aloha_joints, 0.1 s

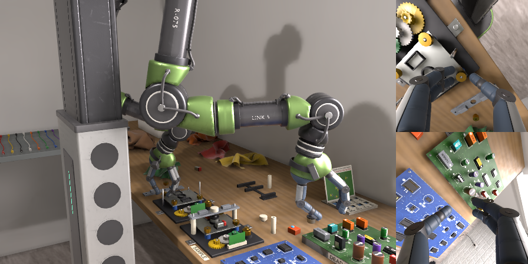R joints 31 -19 112 2 -109 2, 329 -364 948, 35 -20 -91, 76 -51 41, 37, tips 0 -28 145, 12 27 146, -12 26 146. L joints -32 -31 100 -9 -107 -14, 152 196 843, 0 0 -100, -69 72 -1, 26, tips 0 23 146, 12 -21 147, -12 -21 147. Torso joints 826. Base. Camera -331 -967 1330, 46 86 -22, 88 -47 -2
[-0.558, -0.546, 1.739, -0.163, -1.867, -0.239, 0.21, 0.000, 0.023, 0.146, 0.012, -0.021, 0.147, -0.012, -0.021, 0.147, 0.539, -0.326, 1.950, 0.035, -1.900, 0.041, 0.29, 0.000, -0.028, 0.145, 0.012, 0.027, 0.146, -0.012, 0.026, 0.146, 0.826, 0.000, 0.000, 0.000]

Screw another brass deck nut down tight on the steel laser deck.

[-0.331, -0.533, 1.734, 0.014, -1.901, 0.024, 0.13, 0.000, 0.016, 0.144, 0.012, -0.016, 0.146, -0.012, -0.016, 0.146, 0.539, -0.326, 1.950, 0.036, -1.900, 0.040, 0.29, 0.000, -0.028, 0.145, 0.012, 0.027, 0.147, -0.012, 0.027, 0.146, 0.826, 0.000, 0.000, 0.000]
